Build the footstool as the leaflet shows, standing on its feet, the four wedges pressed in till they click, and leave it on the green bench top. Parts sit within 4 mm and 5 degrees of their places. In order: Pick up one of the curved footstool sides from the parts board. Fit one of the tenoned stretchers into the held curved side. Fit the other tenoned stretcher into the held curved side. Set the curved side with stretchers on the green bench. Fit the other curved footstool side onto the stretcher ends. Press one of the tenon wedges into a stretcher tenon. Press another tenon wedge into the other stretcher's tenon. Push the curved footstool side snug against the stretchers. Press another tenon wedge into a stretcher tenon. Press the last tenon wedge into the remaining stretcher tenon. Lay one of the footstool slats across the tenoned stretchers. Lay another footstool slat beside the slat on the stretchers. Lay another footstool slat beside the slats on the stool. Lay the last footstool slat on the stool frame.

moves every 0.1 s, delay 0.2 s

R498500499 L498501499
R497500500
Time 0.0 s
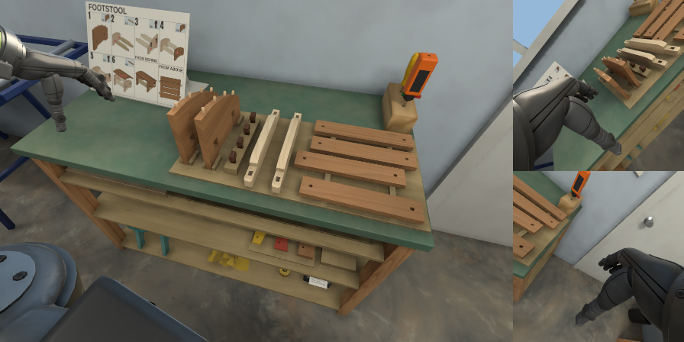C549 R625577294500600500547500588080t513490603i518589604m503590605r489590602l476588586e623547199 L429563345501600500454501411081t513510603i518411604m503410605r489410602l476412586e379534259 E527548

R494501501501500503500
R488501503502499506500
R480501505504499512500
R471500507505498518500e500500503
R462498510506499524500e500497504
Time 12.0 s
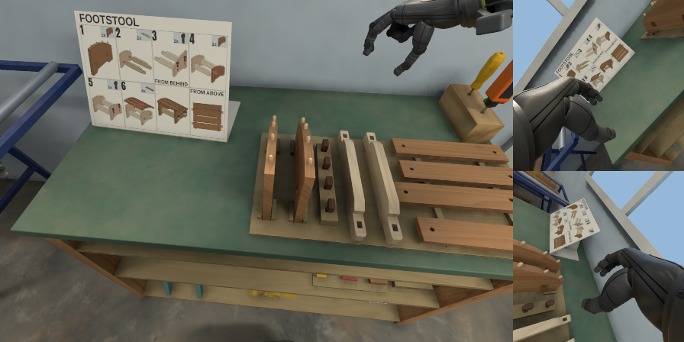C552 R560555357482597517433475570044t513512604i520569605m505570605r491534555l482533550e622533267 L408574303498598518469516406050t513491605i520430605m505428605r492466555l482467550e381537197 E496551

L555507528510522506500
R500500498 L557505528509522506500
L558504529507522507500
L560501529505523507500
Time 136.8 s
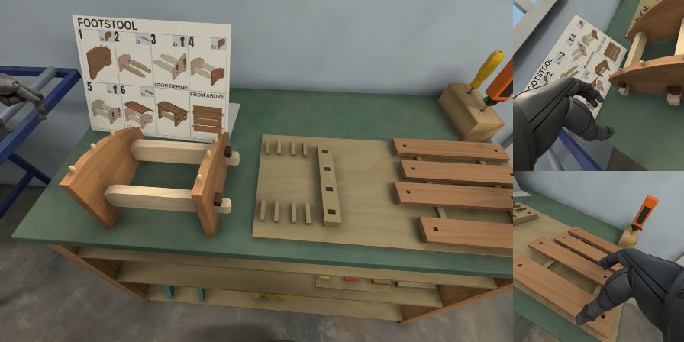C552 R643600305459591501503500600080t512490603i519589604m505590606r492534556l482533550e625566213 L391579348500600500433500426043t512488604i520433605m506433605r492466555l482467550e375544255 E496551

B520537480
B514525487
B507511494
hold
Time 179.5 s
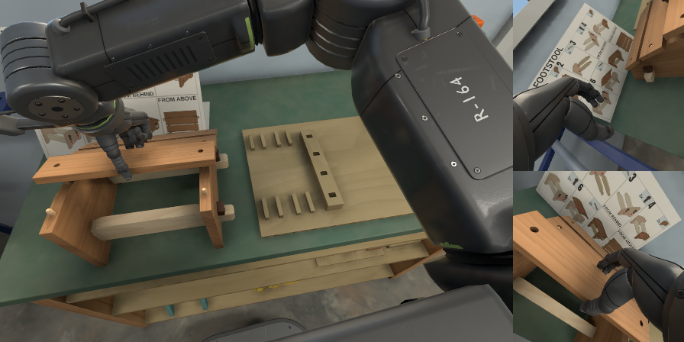C554 R450583318506597478485523596051t513505604i520569605m505568605r492537547l482535543e525521311 L373579331500600500446500416043t512488604i520433605m506433605r492466555l482467550e374544238 E487553

R500505498
R500507497500499501500
R500509497
R499509497e505505504
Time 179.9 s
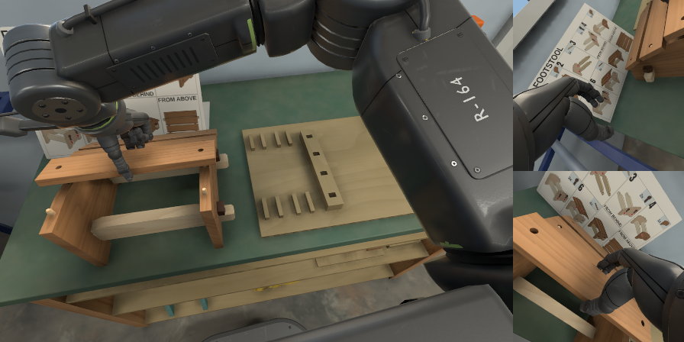C554 R451583318505597478485522596051t513505604i520569605m505569605r492537547l482535543e525521311 L373579331500600500446500416043t512488604i520433605m506433605r492466555l482467550e374544238 E487553

R499508497
R499506497
hold
R499505498500500500500
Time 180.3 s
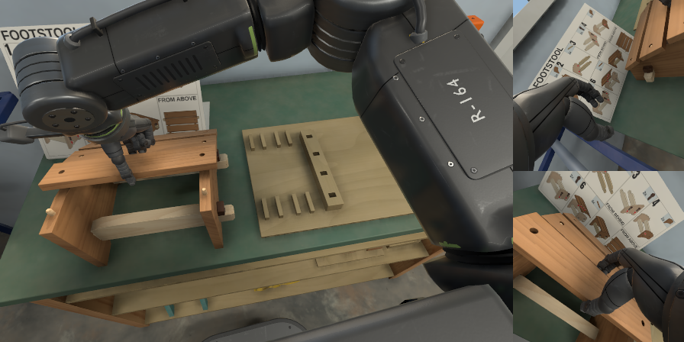C554 R451586318505597478484522596051t513505604i520569606m505568605r492537547l482535543e525522311 L373579331500600500446500416043t512488604i520433605m506433605r492466555l482467550e373544238 E487553

hold
hold
hold
R499499500t499516499
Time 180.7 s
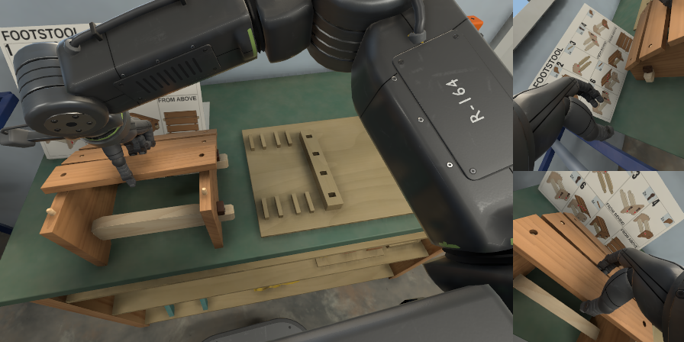C554 R450586318504598479484521596051t513505604i520569606m505568605r492537547l482535543e525522312 L372579331500600500446500416043t512488604i520433605m506433605r492466555l482467550e373544239 E487553

R499495501
R499491502
R499489502
R499491500
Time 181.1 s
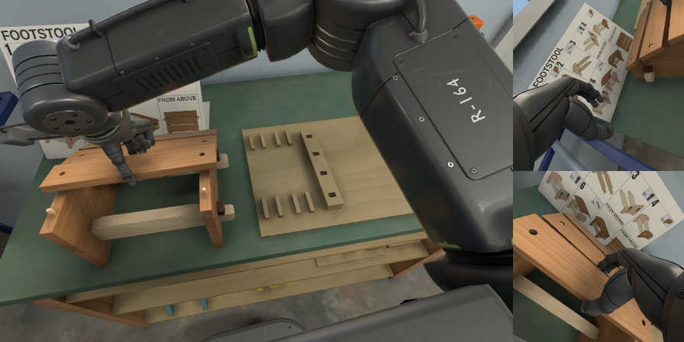C554 R451585318505598479484522596051t512505604i520569606m505569605r492537547l482535543e525522311 L373579331500600500446500416043t512488604i520433605m506433605r492466555l482467550e374544239 E487553

hold
hold
hold
R499500499
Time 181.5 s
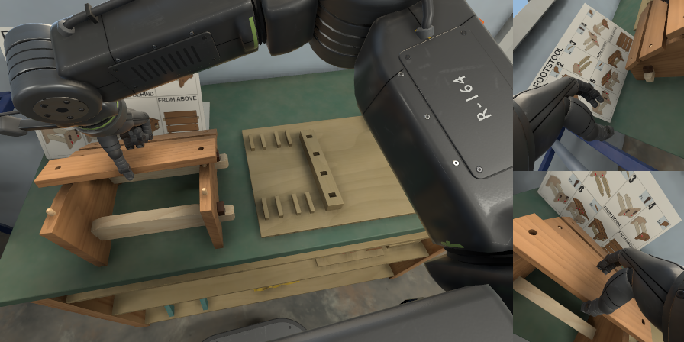C554 R450583319505598478484522596051t512505604i520569606m505569606r492537547l482535543e525521311 L373579331500600500446500416043t512488604i520433605m506433605r492466555l482467550e374544238 E487553

hold
R500501498500500501500
R500503498500501502500
R500504497500502502500
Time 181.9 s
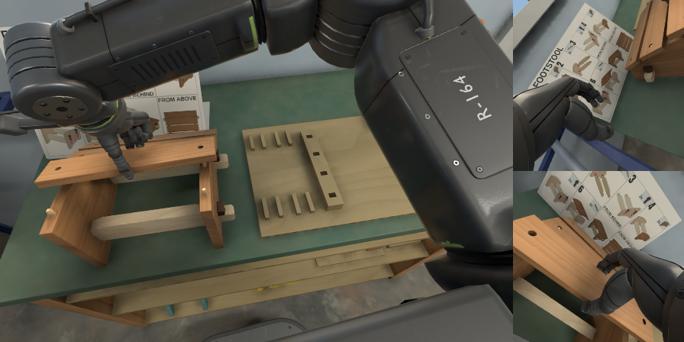C554 R450583319505598478484522596051t512505604i520569606m505569606r492537547l482535543e525521311 L373579331500600500446500416043t512488604i520433605m506433605r492466555l482467550e374544238 E487553

R499505497500503503500e507500502
R499504497t502516500m500492498e506498501
hold
hold
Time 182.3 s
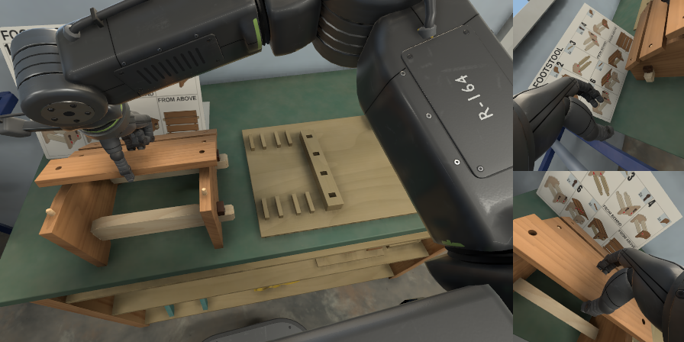C554 R450584318501598478486522597051t512505604i520569606m505569606r492537547l482535543e526520311 L373579331500600500446500416043t512488604i520433605m506433605r492466555l482467550e374543238 E487553

hold
hold
R499501499500499500500
R499502499500498499500
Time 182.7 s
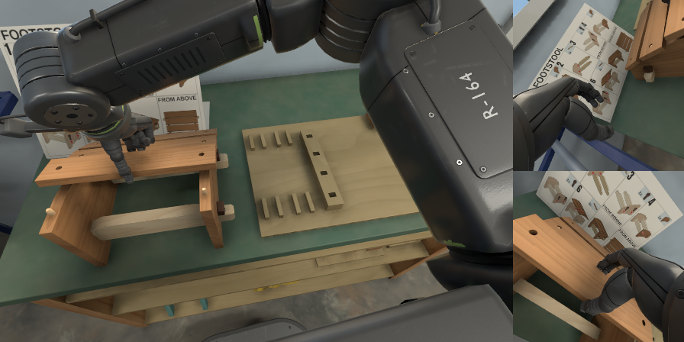C554 R450584318500598478486522597051t513505605i520569606m505569605r492537547l482535543e526519311 L373579331500600500446500416043t512488604i520433605m506433605r492466555l482467550e374543238 E487553

hold
hold
hold
hold
R499501498
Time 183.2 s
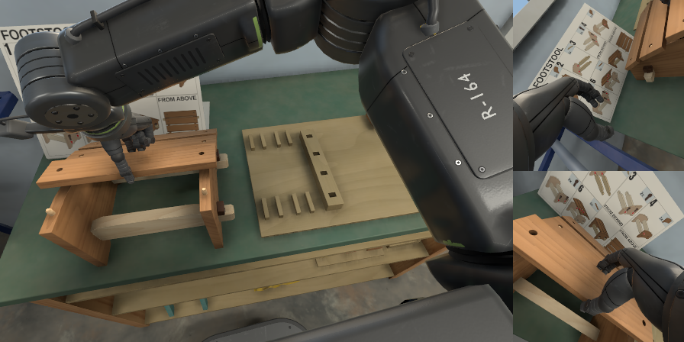C554 R450584318502598478484522596051t513505605i520569606m505569605r492537547l482535543e526519311 L373579331500600500446500416043t512488604i520433605m506433605r492466555l482467550e374544238 E487553

R499503497
R500504497
R500505497
R500504498t500516499
R499504498500500499500
R499504498
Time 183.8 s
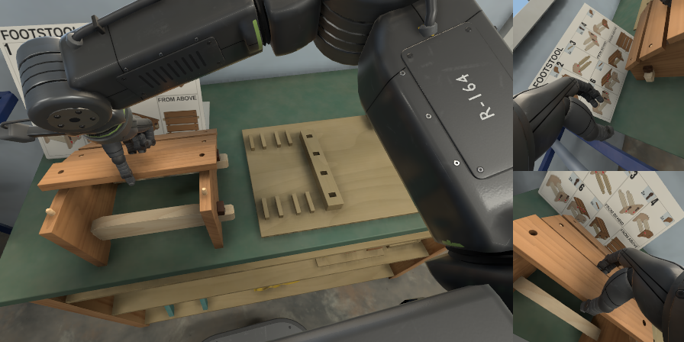C554 R451585318502598478484522596051t513505605i520569606m505569605r492537547l482535543e526520311 L373579331500600500446500416043t512488604i520433605m506433605r492466555l482467550e374544238 E487553

hold
R499503498499500500500
hold
hold
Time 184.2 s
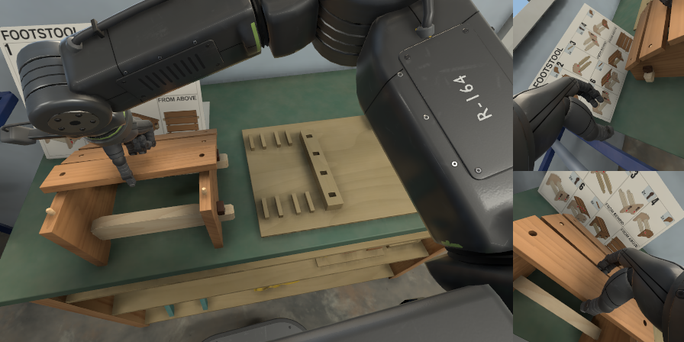C554 R451586318502598478485522596051t513505605i520569606m505568605r492537547l482535543e525520311 L372579331500600500446500416043t512488604i520433605m506433605r492466555l482467550e373544239 E487553

R500502499499500501500e508502504
R500502499499500502500e509500503
R500502499499500502500e510501504
Re508503504
R499502499499500501500
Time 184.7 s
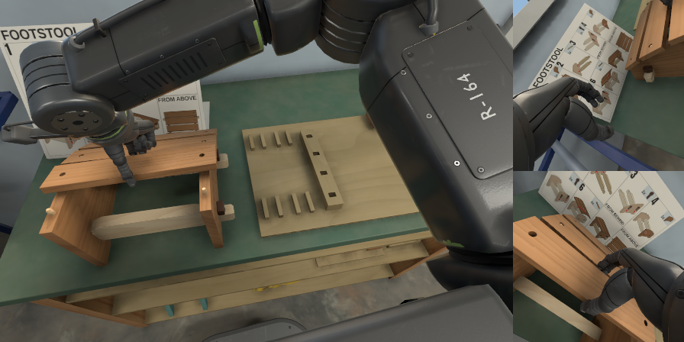C554 R451586318501598478484522596051t513505605i520569606m505568605r492537547l482535543e526519311 L372579331500600500446500416043t512488604i520433605m506433605r492466555l482467550e374543239 E487553

hold
hold
hold
Rt499508500i500497500m500497500e505502503
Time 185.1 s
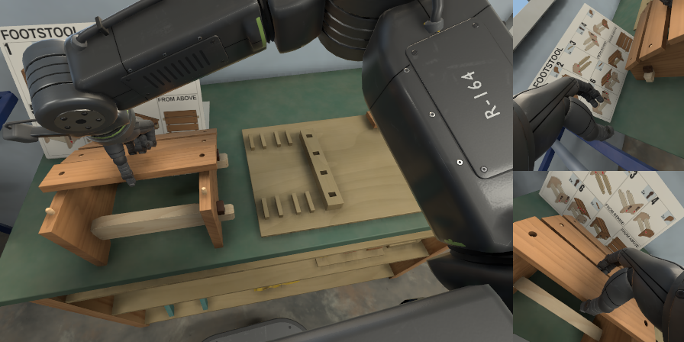C554 R451586318499598478484522596051t513505605i520569606m505568605r492537547l482535543e527519311 L372579331500600500446500416043t512488604i520433605m506433605r492466555l482467550e373543239 E487553

R499501499t501500500i500499500m501500500
Rt500499500i500501500m500501500e504499501
R499499500t500499500i500502500m500502500
R499492501t500499500i500503500m500504500e505494499
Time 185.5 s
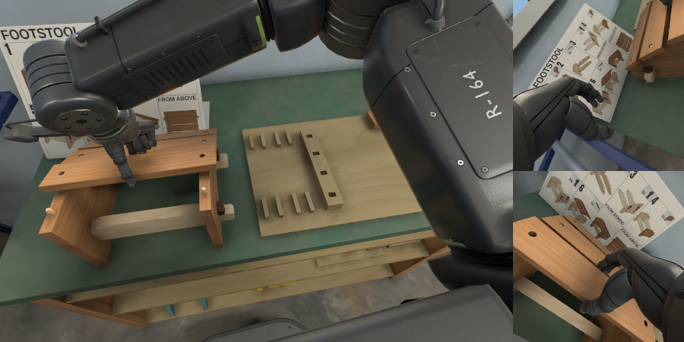C554 R451586318499597478484522596053t513503605i520569606m505568605r492537547l482535543e526518310 L372579331500600500446500416043t512488604i520433605m506433605r492466555l482467550e373543239 E487553

R499485503t500498500i500503500m500504500e507492499
R498480504t500496500i500504500m500505500e507492499
R498479504t500498500i500505500m500506500r500500501l500499502e507491498
R498485502t500501500r500498505l500499504e506494499
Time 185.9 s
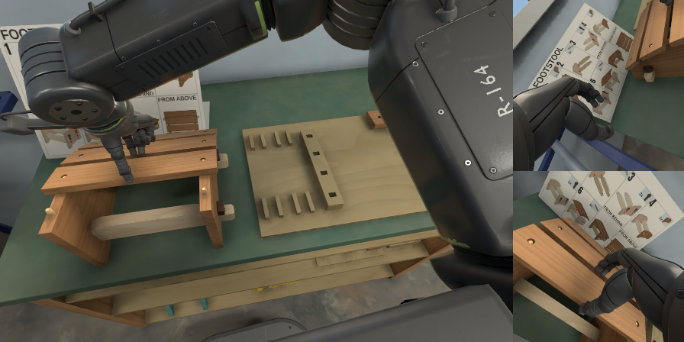C554 R451583318499597477484522596058t513501605i520573606m505572605r492537547l482535543e527515309 L373579331500600500446500416043t512488604i520433605m506433605r492466555l482467550e374544238 E487553

Rr500499503
R499497499r500498505
Rr500500503l500500501
Rr500500502l500500501
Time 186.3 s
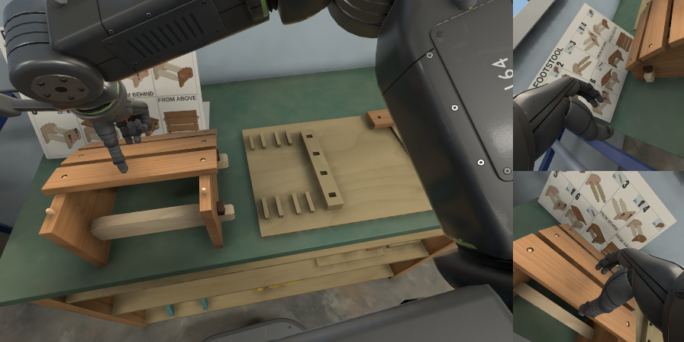C554 R450578320499597477484522596063t513501605i520577606m505577605r492535551l481534547e527512307 L373579331500600500446500416043t512488604i520433605m506433605r492466555l482467550e374544238 E487553

Rr500500502l500500501
R505501501t499498500i500503500m500503501r500499502l501500501
R515501505l501499502
R529501512501500500500m500502500l501499502
R544502518l500500501
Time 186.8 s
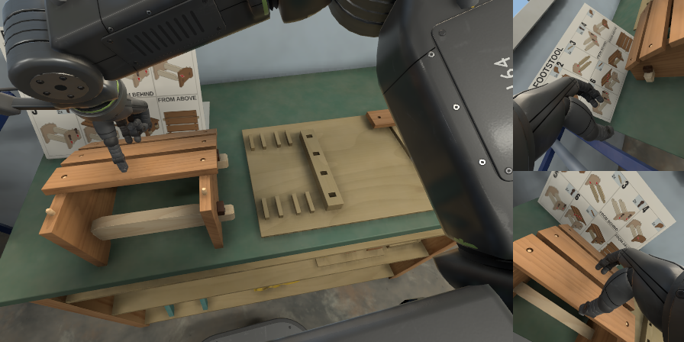C554 R451578320499597477484522596064t513501605i520578606m505578605r492534554l482534548e528511307 L373579331500600500446500416043t512488604i520433605m506433605r492466555l482467550e374544238 E487553

R555504523502500499500l500500501e557501512
R561505525e562503510
R562506526e563506507
R563507526501500499500e564510505
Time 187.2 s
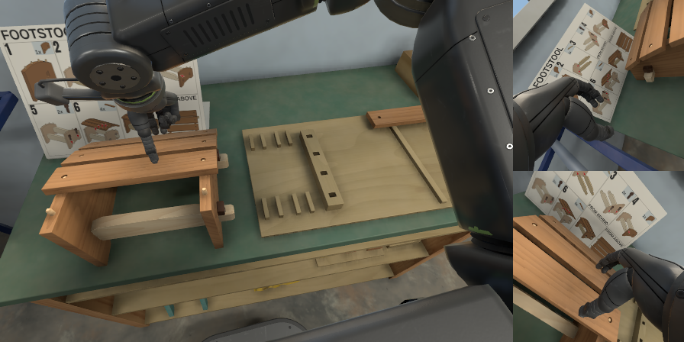C554 R463578326499598479484521596068t512499605i520580606m505580605r492534555l482533550e540510310 L373579331500600500446500416043t512488604i520433605m506433605r492466555l482467550e374544238 E487553

R562508526502500499500e564513502
R563509526e562515499
R562509526502501499500e561517495
R562510526502501499500e559519492
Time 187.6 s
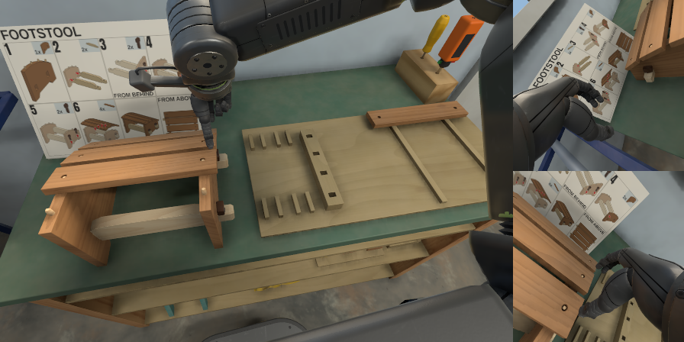C554 R484580335499598480484519597068t512499605i520580606m505580605r492534555l482533550e560511310 L372579331500600500446500416043t512488604i520433605m506433605r492466555l482467550e373544238 E487553

R562510526502500499500e556522489
R562511526502500499500e554523487
R562511526502500499500e550524485
R562512525503500499500
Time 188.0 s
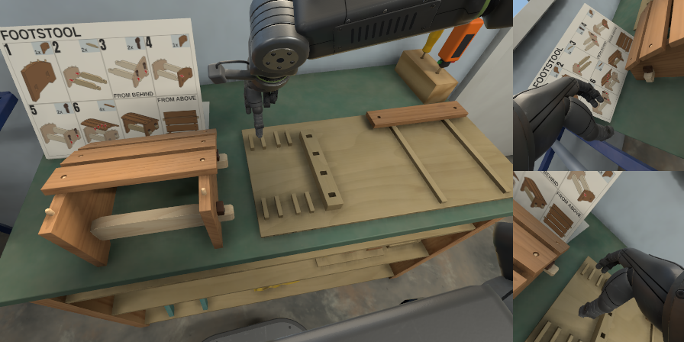C554 R505583344499598482484517597068t512499605i520580606m505580605r492534555l482533550e579515307 L372579331500600500446500416043t512488604i520433605m506433605r492466555l482467550e373544238 E487553

R562512525e546535483
R562513525503500499500e542535482
R563514525503501499500e536532481
R562514525e531530481
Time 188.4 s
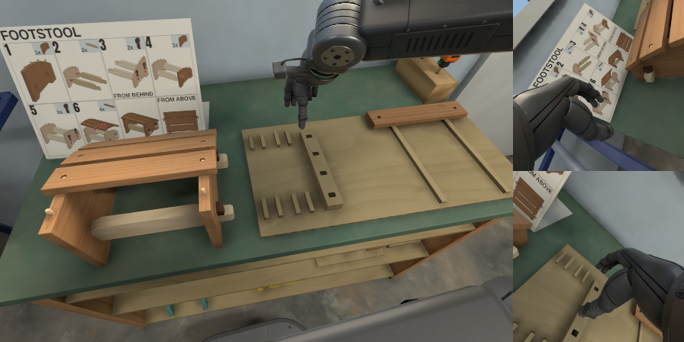C554 R526587353500599485484515598068t512499605i520580606m505580605r492534555l482533550e596523301 L372579331500600500446500416043t512488604i520433605m506433605r492466555l482467550e373544238 E487553

R562514525503500500500e527531482
R562514525503500500500
R563515524504500499500
R562515524
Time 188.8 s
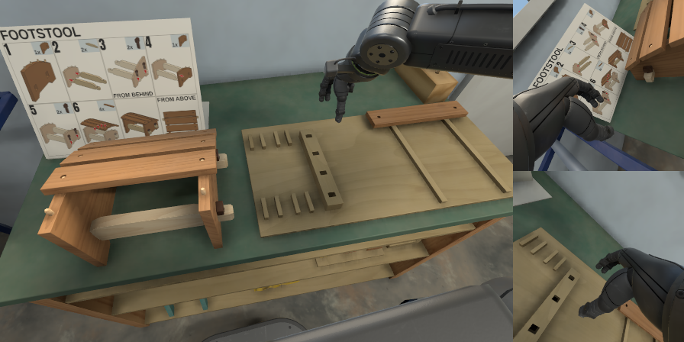C554 R547591362499599488484512598068t512499605i520580606m505580605r492534555l482533550e608533294 L372579331500600500446500416043t512488604i520433605m506433605r492466555l482467550e373544238 E487553

R562516524504500499500
R562517523
R562517523504501500500
R562517522504501500500e498507504
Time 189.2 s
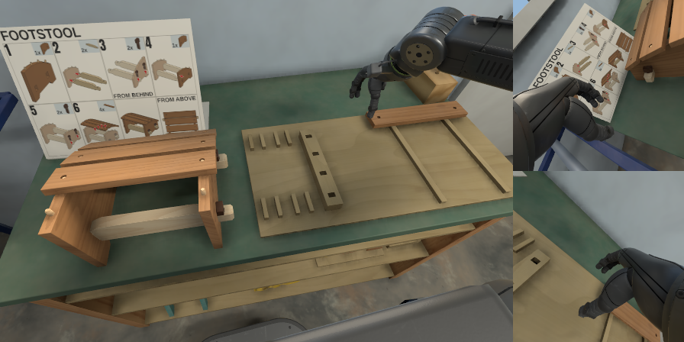C554 R568596371500600491484509598068t512499605i520580606m505580605r492534555l482533550e614540288 L372579331500600500446500416043t512488604i520433605m506433605r492466555l482467550e373544238 E487553

R561518522504501499500
R560518521504500499500
R560519520504500499500
R560519520504500500500
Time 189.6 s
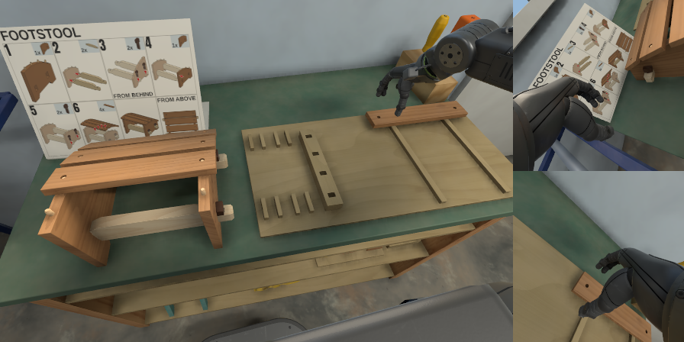C554 R589602379499600494484506599068t512499605i520580606m505580605r492534555l482533550e616543285 L372579331500600500446500416043t512488604i520433605m506433605r492466555l482467550e373544238 E487553

R554518517504500500500
R544516513
R528511507503501499500
R514506502
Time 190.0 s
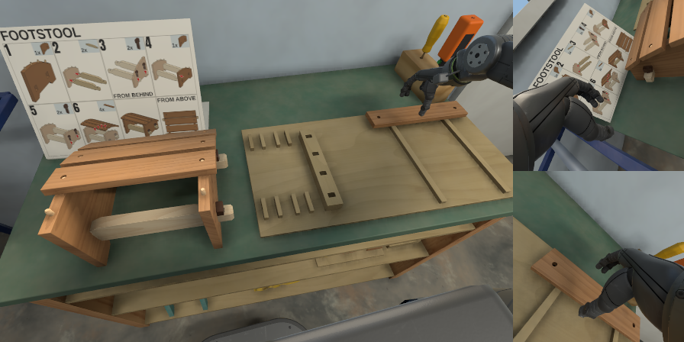C554 R609609386499600497484502599068t512499605i520580606m505580605r492534555l482533550e613547289 L372579331500600500446500416043t512488604i520433605m506433605r492466555l482467550e373544238 E487553

hold
hold
hold
hold
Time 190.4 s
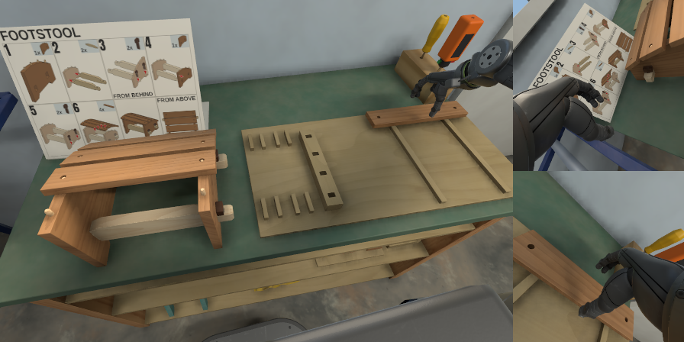C554 R618612389500600500485500599068t512499605i520580606m505580605r492534555l482533550e611550292 L372579331500600500446500416043t512488604i520433605m506433605r492466555l482467550e373544238 E487553

R496506496
R496513496
R496518496
R496518496
R496513496
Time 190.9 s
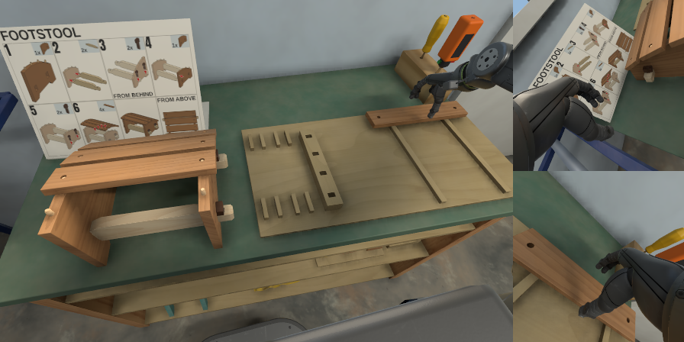C554 R617614389500600500485500599068t512499605i520580606m505580605r492534555l482533550e611550292 L372579331500600500446500416043t512488604i520433605m506433605r492466555l482467550e373544238 E487553

R497508495
R497503495
hold
hold
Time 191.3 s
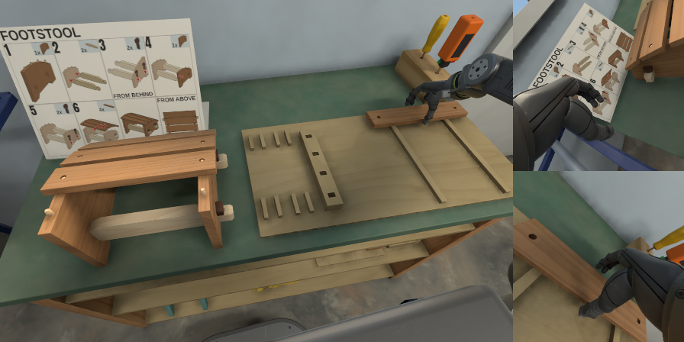C554 R617620389500600500485500599068t512499605i520580606m505580605r492534555l482533550e610553293 L372579331500600500446500416043t512488604i520433605m506433605r492466555l482467550e373544238 E487553

hold
R497499496t500504500i500496500m500495500
hold
Rt500504500m500495500
Rt500504500i500497500m500495500
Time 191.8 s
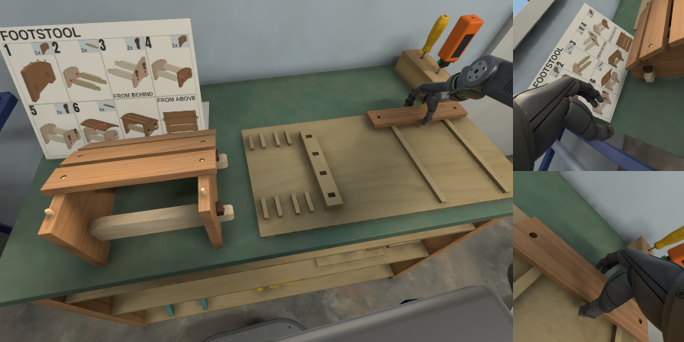C554 R617621389500600500485500599066t512500605i520579606m505579605r492534555l482533550e610553294 L372579331500600500446500416043t512488604i520433605m506433605r492466555l482467550e373544238 E487553

R497498495t500504500i500497500m500495500
Rt500504500i500497500m500495500
Rt500501500i500497500m500499500
Rt500499500i500496500
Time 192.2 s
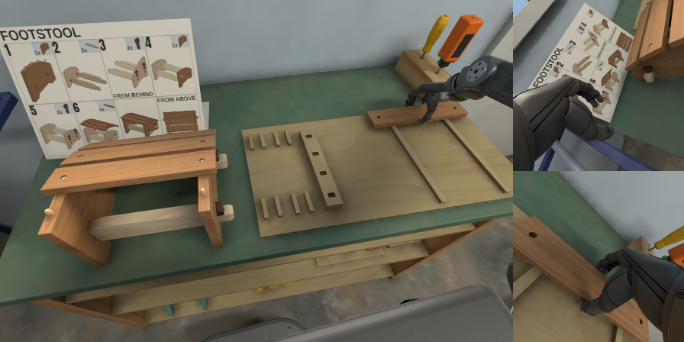C554 R617621389500600500485500599055t512505605i520574606m505572605r492534555l482533550e610553294 L372579331500600500446500416043t512488604i520433605m506433605r492466555l482467550e373544238 E487553

hold
Rt500501500i500501500
Rt501508500i500499500m500497500l500500499
Rt501514499i500496499m500494499r500500498l500500498
R497497495t501516499i499493500m500492499l501500498
Rr500500497l501500498
Rt500515499i499491500m500490499l501500498
Rr500500498l500500498
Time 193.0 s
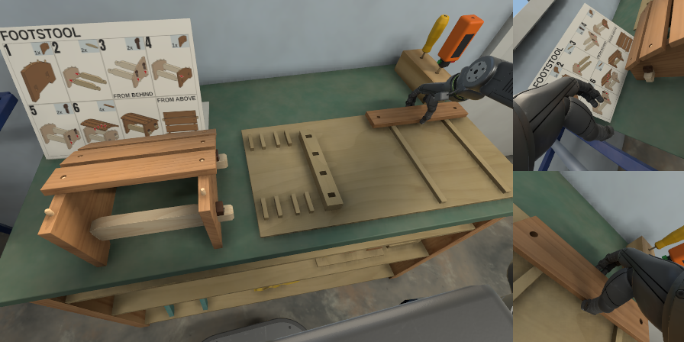C554 R617621389500600500485500599051t513507605i520571605m505571605r492534554l482533548e610553294 L372579331500600500446500416043t512488604i520433605m506433605r492466555l482467550e373544238 E487553

Rr500500498l500500498
hold
Rt500516498i500492499r500500498l500500498
R497494495
R497489495
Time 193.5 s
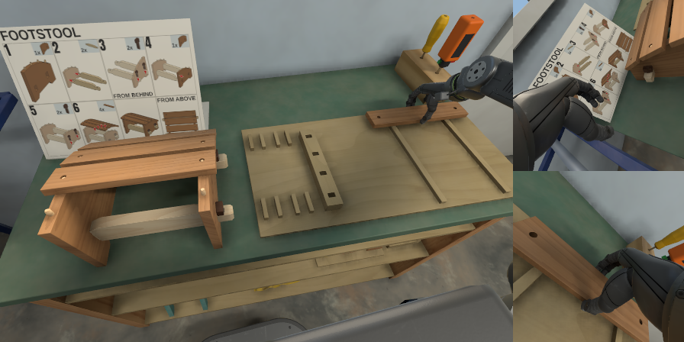C554 R617621389500600500485500599051t513506605i520570606m505570606r492533550l482533545e610553293 L372579331500600500446500416043t512488604i520433605m506433605r492466555l482467550e373544238 E487553

R494479494r500501498l500501499
R489469491e499488501 Le503498513
R477464484
R463464476499500500500
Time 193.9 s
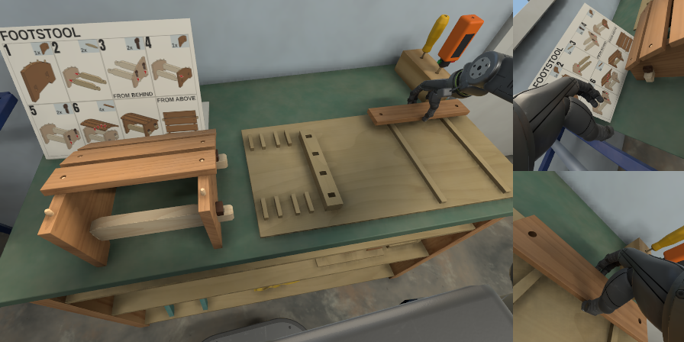C554 R616617389500600500485500599051t512506604i520570605m506570606r492534548l482533544e611552292 L372579331500600500446500416043t512488604i520433605m506433605r492466555l482467550e373544238 E487553

R452467469t502517499i499493500r499501499l500501499
R446470466
R443473465499500500500
R442474466
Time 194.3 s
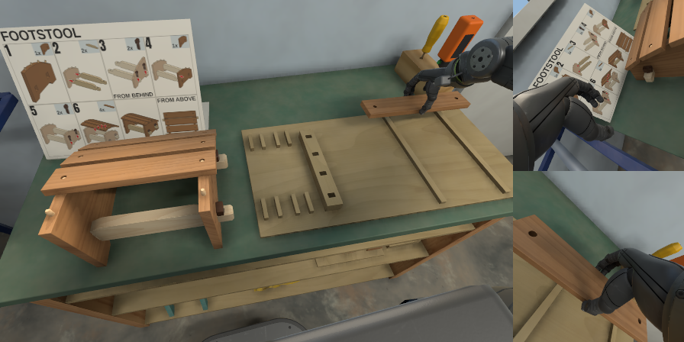C554 R605606382500600500485500599051t512506604i520570605m506570606r492535547l482534543e616546285 L372579331500600500446500416043t512488604i520433605m506433605r492466555l482467550e373544238 E487553

R441475466
R441476465498500500500
R440476465e496490505
R440478465
